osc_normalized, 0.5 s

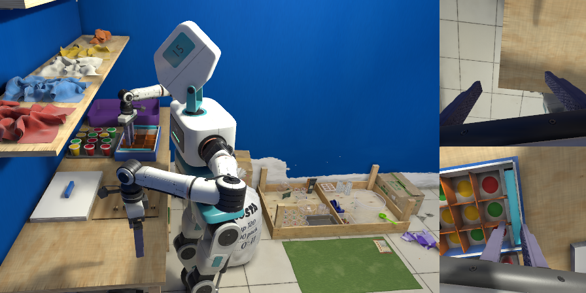R 287 -453 108, 0 1 -100, 56 83 0, 30. L 380 350 162, 0 0 -100, 0 -100 0, 128. Base. Camera 462 1201 956, -35 -81 -47, -93 37 5

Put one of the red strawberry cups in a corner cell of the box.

[0.169, -0.115, 0.001, -0.012, 0.000, -0.567, -0.08, 0.000, 0.000, 0.000, 0.000, 0.000, 0.000, -1.00, 0.000, 0.000, 0.000]
